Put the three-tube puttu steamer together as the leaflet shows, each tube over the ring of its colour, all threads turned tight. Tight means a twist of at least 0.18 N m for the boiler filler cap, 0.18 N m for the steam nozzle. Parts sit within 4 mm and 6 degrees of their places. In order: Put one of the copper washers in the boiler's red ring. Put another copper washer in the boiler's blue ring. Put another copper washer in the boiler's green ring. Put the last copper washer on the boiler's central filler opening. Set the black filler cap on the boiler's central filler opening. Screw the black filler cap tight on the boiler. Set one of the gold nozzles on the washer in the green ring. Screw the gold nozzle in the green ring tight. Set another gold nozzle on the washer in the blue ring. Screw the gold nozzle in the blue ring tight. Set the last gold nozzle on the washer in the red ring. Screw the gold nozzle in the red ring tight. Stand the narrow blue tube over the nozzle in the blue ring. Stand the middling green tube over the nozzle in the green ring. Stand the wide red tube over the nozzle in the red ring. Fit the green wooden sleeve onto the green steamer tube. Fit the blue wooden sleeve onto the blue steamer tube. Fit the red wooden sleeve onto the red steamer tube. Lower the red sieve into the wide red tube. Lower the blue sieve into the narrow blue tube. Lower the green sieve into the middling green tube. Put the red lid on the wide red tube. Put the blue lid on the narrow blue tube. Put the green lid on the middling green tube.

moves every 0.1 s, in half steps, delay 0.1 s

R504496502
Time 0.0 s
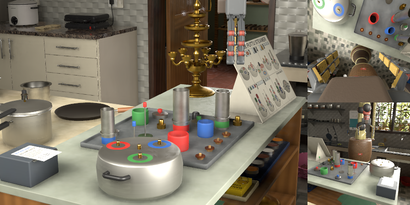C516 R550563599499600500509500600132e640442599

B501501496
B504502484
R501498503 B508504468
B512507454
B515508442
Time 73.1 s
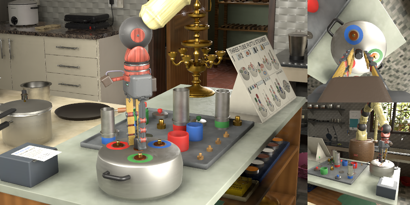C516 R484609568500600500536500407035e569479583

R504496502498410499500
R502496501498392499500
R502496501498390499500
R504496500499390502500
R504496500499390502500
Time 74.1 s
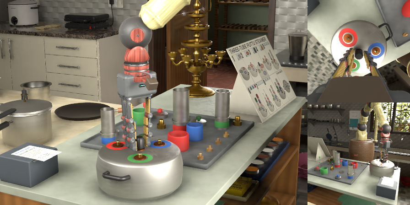C516 R484609568500600500580500560034e569480583

R504496500500390500500
R504496500498390499500
R502496501498390499500
R502496501498392499500
R502496501500392500500
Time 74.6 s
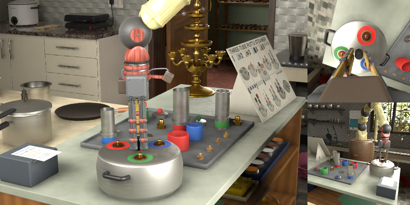C516 R484609568500600500491500600034e569480583

R504496502499390502500
R504496500497390501500
R504496502498390499500
R502496501500390500500
R502496501500390500500
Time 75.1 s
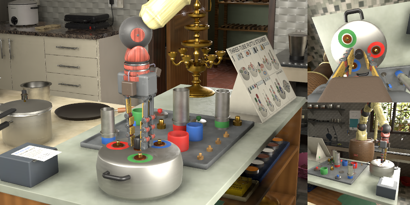C516 R484609568500600500411500545034e569480583

R504496500498390499500
R504496500498390499500
R504496502499390502500
R502496501499390502500
R504496502498390499500
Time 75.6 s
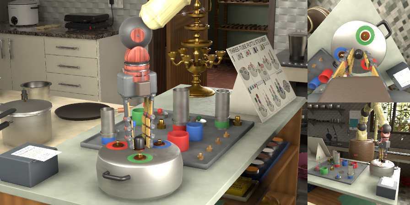C516 R484609568500600500415500447034e569480583

R504496500498390499500
R502496501498394499500
R502496501500414500500
R504496502500438500500
R504496500499466502500
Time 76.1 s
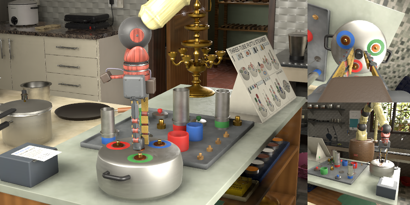C516 R484609568500600500488500401035e569480583

R504496500499488502500
hold
R502496501500500500486
R502496501e481506498
hold
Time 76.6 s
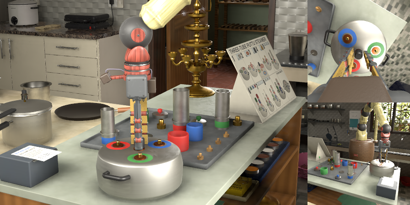C516 R484609568500600500499500400034e569480583

hold
hold
hold
hold
R504496500500500500494
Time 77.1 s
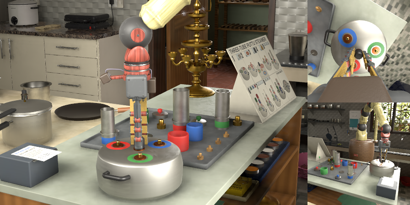C516 R484609568500600500499500400025e569480583

hold
hold
R504496500500546500500
R504496500500590500500
R504496500500610500500
R504496500502612501500
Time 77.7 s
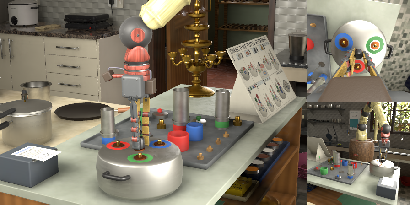C516 R484609568500600500458500409025e569479583

R504496500502612501500
R504496500500610500500
R503496499500610500500
R503496499500612500500
R503496499500612500500
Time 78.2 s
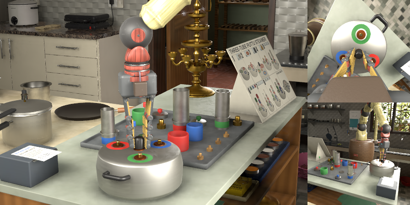C516 R484609568500600500401500488025e569479583

R503496499500612500500
R503496499500610500500
R503496499502610501500
R503496499502612501500
R503496499502612501500
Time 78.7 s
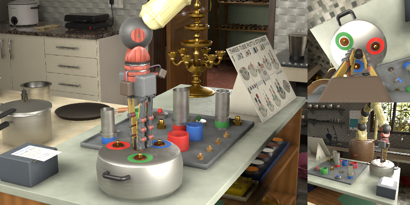C516 R485609568500600500438500578025e569480583

R503496499502610501500
R503496499502610501500
R503496499502612501500
R502496501503612499500
R502496501503610499500
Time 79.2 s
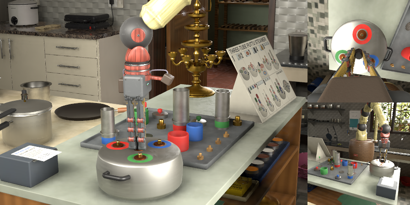C516 R485609568500600499534501594025e569480583

R502496501504610500500
R502496501504610500500
R502496501503610499500
R502496501501610498500
R502496501503610499500
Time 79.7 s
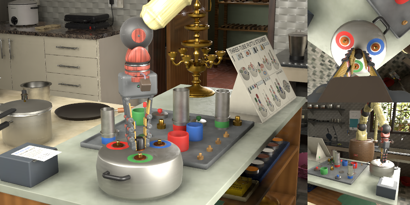C516 R485610568499600500598501521025e569480583

R502496501503610499500
R502496501501610498500
R504496502500610500500
R504496502500606500500
R504496502500588500500
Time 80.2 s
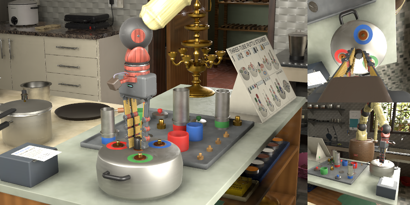C516 R484610568500600500569500428025e569480583

R504496502500564500510
R504496502500534500509
R504496500500512500500
hold
hold
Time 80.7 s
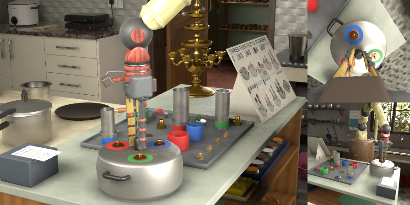C516 R484610568500600500536500407031e569480583

hold
R502496501
hold
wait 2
R504496502500456500500
R504496502500410500500
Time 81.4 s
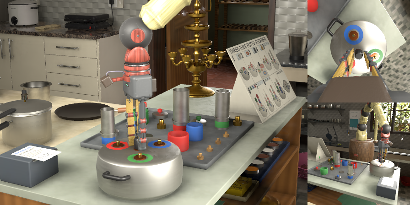C516 R484610568500600500536500407034e569480583

R504496500500390500500
R503496499498390499500
R502496501498390499500
R502496501498390499500
R504496502499390502500
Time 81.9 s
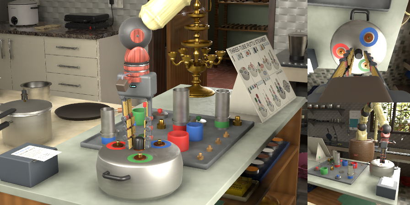C516 R484610568500600500596500473034e569480583

R504496502499392502500
R504496500498392499500
R504496500498390499500
R502496501500390500500
R502496501500390500500
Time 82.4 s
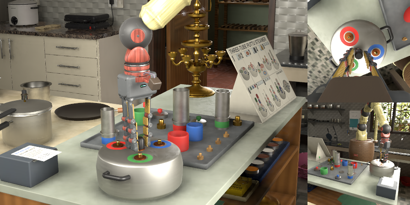C516 R485610568500600500574500568034e569480583

R504496502498390499500
R504496502498390499500
R504496502498390499500
R502496501499390502500
R502496501499390502500
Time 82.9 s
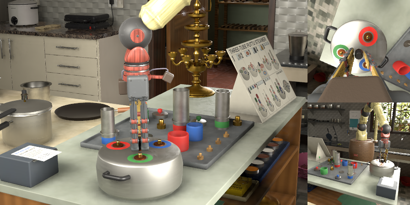C516 R485610568501600500481500598034e569480583

R503496499500390500500
R504496500498392499500
R504496502498392499500
R504496502498390499500
R502496501499390502500
